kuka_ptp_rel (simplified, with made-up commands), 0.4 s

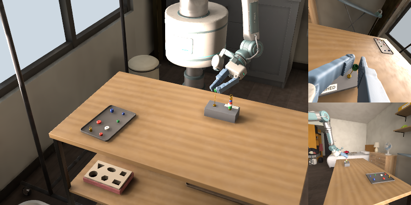R joints -61 58 109 -93 60 -21, 472 363 134, 83 -28 -49, -26 -96 10, 15. Torso joints 266. Base. Camera 1719 968 989, -67 -49 -56, -58 82 -3

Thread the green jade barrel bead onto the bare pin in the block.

PTP_REL {A1 0.38, A2 0.97, A3 -0.42, A4 -0.70, A5 -0.04, A6 0.64}
GRIP(11.8)
